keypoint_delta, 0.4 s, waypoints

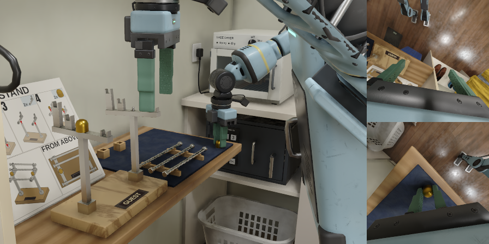R 130 437 1284, 1 100 0, 51 0 -86, 25. L -37 128 597, 0 100 0, -17 0 -98, 110. Base. Camera 462, 0 28 96, 100 -2 0

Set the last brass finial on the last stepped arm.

R494475493512500478490500523 L500500500 B500500500
